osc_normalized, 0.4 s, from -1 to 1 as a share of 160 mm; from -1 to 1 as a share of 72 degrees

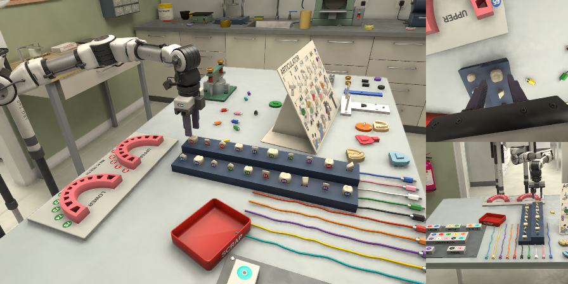R 870 -5 99, -1 1 -100, 27 96 1, 42. Base. Camera 1058 -791 531, -13 85 -52, 99 13 -5

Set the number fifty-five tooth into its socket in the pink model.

[-0.006, 0.000, -0.121, 0.000, 0.000, 0.000, 0.23, 0.000, 0.000, 0.000]
